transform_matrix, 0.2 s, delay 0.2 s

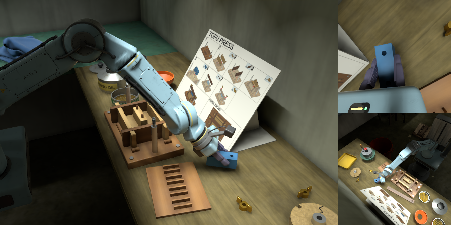R 738 -248 39, 59 -39 -71, -55 -83 0, 33. Camera 310 -851 669, 32 78 -54, 92 -38 0
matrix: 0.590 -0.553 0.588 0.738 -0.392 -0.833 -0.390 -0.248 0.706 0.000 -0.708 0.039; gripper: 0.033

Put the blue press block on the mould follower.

matrix: 0.654 -0.382 0.653 0.724 -0.269 -0.924 -0.271 -0.223 0.707 0.001 -0.707 0.110; gripper: 0.000
